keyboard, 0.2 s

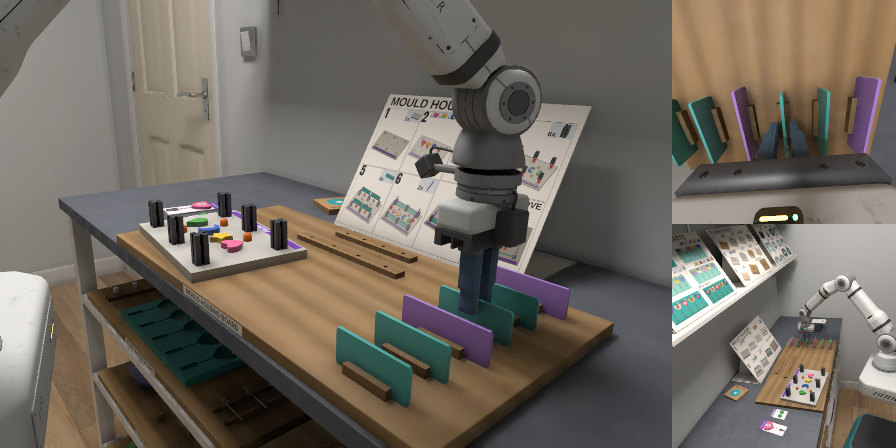R 166 247 532, 0 100 -1, 75 1 66, 16. Camera 305, 1 29 96, 100 -2 0

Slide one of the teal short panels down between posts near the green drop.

> f6
